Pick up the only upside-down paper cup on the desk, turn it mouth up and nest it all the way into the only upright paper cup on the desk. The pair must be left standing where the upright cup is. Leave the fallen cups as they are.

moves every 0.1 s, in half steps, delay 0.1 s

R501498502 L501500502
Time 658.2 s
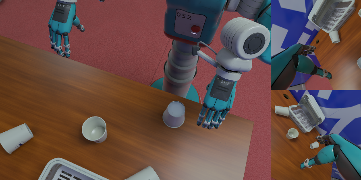C564 R456601333500600500462500408063t510492581i514569582m503570583r492570580l481569568e447595392 L528613295500600500538500592063t510508581i514431582m503430583r492430580l481431568e584599316

L498508510
L492522523
L485542535
R504500501 L478560546
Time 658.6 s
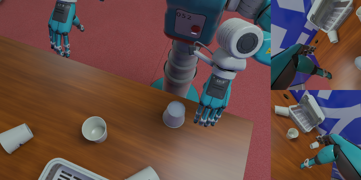C564 R455600333500600500462500408063t510492581i514569582m503570583r492570580l481569568e447595392 L527616298500600500538500592063t510508581i514431582m503430583r492430580l481431568e584599316

L476572547
L479576544
L482580539
L485584533
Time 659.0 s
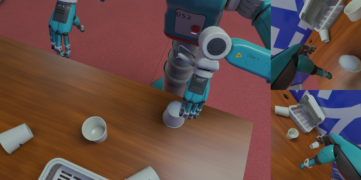C564 R456601333500600500462500408063t510492581i514569582m503570583r492570580l481569568e447595392 L521634308500600500538500592063t510508581i514431582m503430583r492430580l481431568e580609315

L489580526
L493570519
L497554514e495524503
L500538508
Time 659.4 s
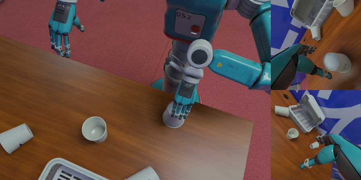C564 R456601333500600500462500408063t510492581i514569582m503570583r492570580l481569568e447595392 L519649312500600500538500592063t510508581i514431582m503430583r492430580l481431568e578617315

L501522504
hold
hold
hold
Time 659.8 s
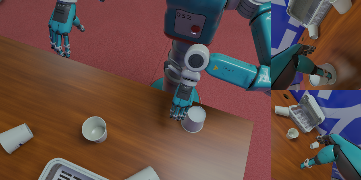C564 R456601333500600500462500408063t510492581i514569582m503570583r492570580l481569568e447595392 L519652313500600500538500592063t510508581i514431582m503430583r492430580l481431568e578618316

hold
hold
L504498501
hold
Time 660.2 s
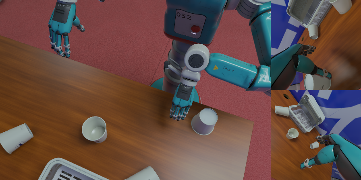C564 R456601333500600500462500408063t510492581i514569582m503570583r492570580l481569568e447595392 L519652313500600500538500592063t510508581i514431582m503430583r492430580l481431568e578618316

L503498503
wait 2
L506498500
L522498495
L539498491
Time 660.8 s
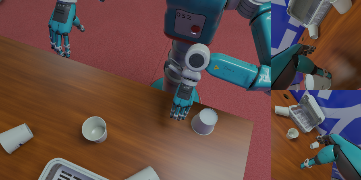C564 R456601333500600500462500408063t510492581i514569582m503570583r492570580l481569568e447595392 L519652313500600500538500592063t510508581i514431582m503430583r492430580l481431568e578618316

L559500486
L573502481
L577506480
L571514481
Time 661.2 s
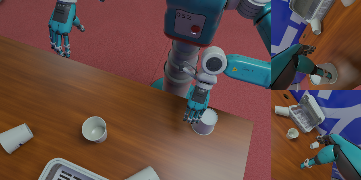C564 R456601333500600500462500408063t510492581i514569582m503570583r492570580l481569568e447595392 L532652309500600500538500592063t510508581i514431582m503430583r492430580l481431568e595616321

L551526486
L531534493
L513534497
L504530501t500495501i500504501m500505500r500505500l500503502
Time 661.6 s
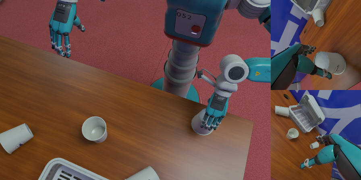C564 R456601333500600500462500408063t510492581i514569582m503570583r492570580l481569568e447595392 L542657306500600500538500592063t510508581i514431582m503430583r492430580l481431568e602616325

L501522502i500505501
L501512502t500494500i500506500m500505500r500505500l500504502
L501506502t500496500i500504500m500504500r500504500l500504502
Lt500495501m500502500
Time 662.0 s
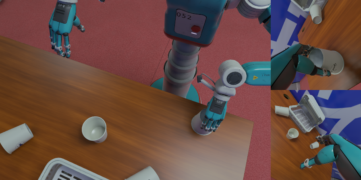C564 R456601333500600500462500408063t510492581i514569582m503570583r492570580l481569568e447595392 L542662306500600500538500592057t510502582i514436583m503435583r492435580l481435569e602618326

Lt500487501i500506501m500504500r500506500l500505502
Lt501480500i500510501m500506500
hold
Li499510501m500507500r500503500
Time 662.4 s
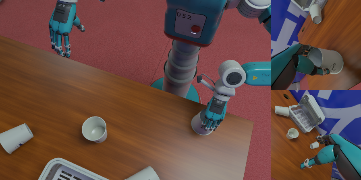C564 R456601333500600500462500408063t510492581i514569582m503570583r492570580l481569568e447595392 L542662306500600500538500592050t510498583i514438583m503437583r492440580l481441572e602619326

Lt500483499
Li499510500r500503500
hold
L500500502
Li500509500m500506499r500503500l500501500
Lt501486499i500508500
Lt500490499i501505500m500503500
Lt500494500i501503500m500501500
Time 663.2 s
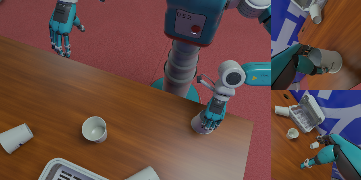C564 R456601333500600500462500408063t510492581i514569582m503570583r492570580l481569568e447595392 L542662306500600500538500592046t510496583i513441583m502440582r492443580l481442572e602619326

Lt500497500i501501500r500501500
R504502501497500497500t500512501i500488501m500488500r500488500l500491504 L501494502501500504500t500499500i500500501m501500500
R511510499494502490500 L502484500503500513500t500501500i500499500r501500500
R520518495490502481500t500512500i500488500m500488500r500489500l500491503 L502474500507500520500
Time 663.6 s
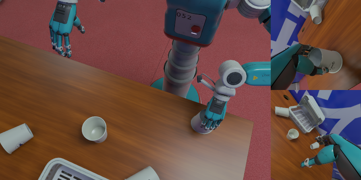C564 R456601333502600499461499408055t510498583i514563583m503564583r492564581l481564570e447595392 L542662306498600501538500592048t510497582i514439583m503439583r492443580l481442572e602618326

R527526490486502472500t500509500i500491500m500488500r500489500l500491501 L502466500512500528500
R530528487483502469500t500511500i500490500m500489500r500489500 L500460500514500533500m499500500l500501500
R530530487482504466500t500508499i500497499m500497499r500493500l500493500 L499460498514500534500r499500500
R530530487482504466500t502523494i500490497m500495498r500496500l500494500 L495464497514500534500
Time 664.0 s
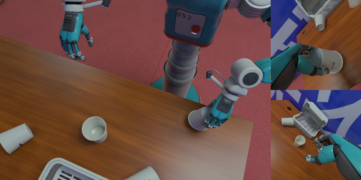C564 R462607330522597488460498409029t510511583i514550583m503549583r492550581l481553572e446599395 L541654306477597509538500592049t510498582i514439583m503439583r492443580l481442572e608615330

R530530489483504469500t500506499i500494499m500498500 L493466496514500534500
R530528489483504469500t502518494i500487497m500493499 L490466498514500534500
R530528489484504467500t499491502i500502501m500499501 L489468495514500534500t500498500i500501500
R530528487482502466500 L487472495514500534500m500501500
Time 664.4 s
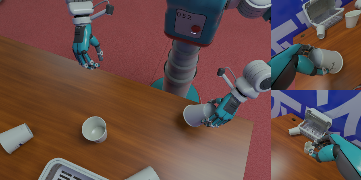C564 R469613327543587476456497410005t511527579i514540581m503545582r492548581l481548572e446603399 L539647305454587519538500592050t510498582i514439583m502439583r491443580l481443572e612612334

R530526487481502468500i500507502 L485474494514500534500t500497500
R530526489483504469500 L483476496514500534500t500498500
R530526489484504467500 L479476495514500534500
R530524489482504466500 L477478494514500534500t500499500
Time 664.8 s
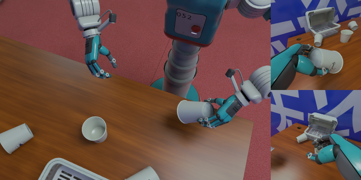C564 R476618323561570465453496412021t510516582i514546583m503546583r492548581l481548572e446606402 L535641304434570527538500592050t510498582i514439583m502439583r491443580l481443572e613611335

R530524489482504466500 L475480494514500534500e489504487
R530524489483504469500 L473482493514500534500t500499500
R530522489483504469500 L469484492514500534500i499500500
R530522487482502466500 L467488492514500533500
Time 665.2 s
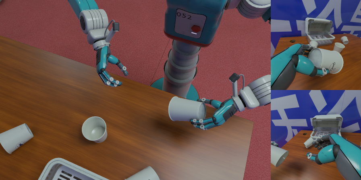C564 R482623320575549455450497414021t510515582i514547583m503546583r492548581l481548572e446610402 L528636302419548534539500592050t510499582i514439583m502439583r491443580l481443572e611612332

R534522488482502466500 L465488491513500532500t500499500
R533522490483502469500 L463490491512500534500
R533520490483502469500 L461492490514500534500i501500500
R529518491483504469500 L463492491514500533500
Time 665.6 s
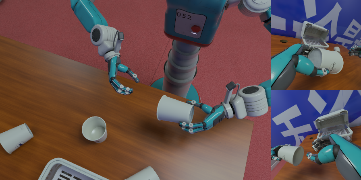C564 R489627317583524450449498414021t510515582i514547583m503546583r492547581l481548572e447619399 L520634299410523538539501592051t510500582i513439583m502439583r491443580l481443572e606620329

R525516492486504472500 L467494492512498528500
R518512494489504479500 L472496495509498523500
R513508497493502486500 L480498497506500516500
R508506500496502491500 L488498499504500509500
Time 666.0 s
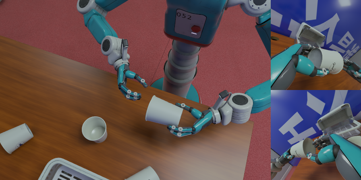C564 R494630315584503446446500416021t510515582i514547583m503546583r492547581l481548572e454634398 L513632297408503538538500593051t510500582i514439583m502439583r491443580l481443572e598633330

hold
hold
L501500502
hold
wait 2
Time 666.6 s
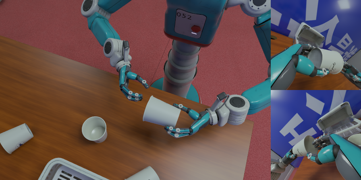C564 R494630315584500446446500416021t510515582i514547583m503546583r492547581l481548572e456638398 L512632297408500538538500592051t510500582i514439583m502439583r491443580l481443572e596635330

hold
R503498505 L499496504
hold
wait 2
R510498492
